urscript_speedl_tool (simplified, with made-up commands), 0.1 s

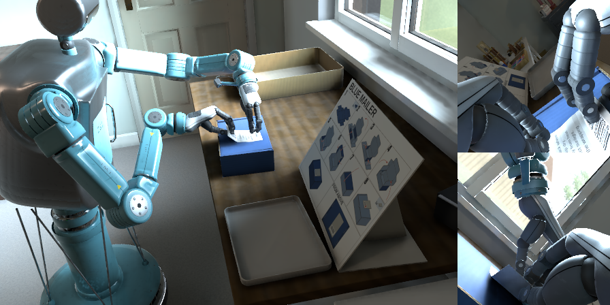R -60 606 1168, 71 70 5, 70 -71 6, 0, tips 15 43 124, 22 53 124, 5 53 124. L 14 604 1166, 6 97 -25, -23 26 94, 0, tips 14 -39 123, 21 -48 125, 4 -50 125. Base. Camera 1457, -5 50 86, 99 10 0

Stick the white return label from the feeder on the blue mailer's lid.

right: speedl(in_tool([0.000, 0.000, 0.000, 0.00, 0.00, 0.00]), a=5)
right: rq_move(255)
right: set_thumb([0.000, 0.000, 0.000])
right: set_index([0.000, 0.000, 0.000])
right: set_middle([0.000, 0.000, 0.000])
left: speedl(in_tool([0.000, 0.011, 0.051, 0.00, 0.00, 0.00]), a=5)
left: rq_move(255)
left: set_thumb([0.000, 0.000, 0.000])
left: set_index([0.000, 0.000, 0.000])
left: set_middle([0.000, 0.000, 0.000])
set_base([0.000, 0.000, 0.00])
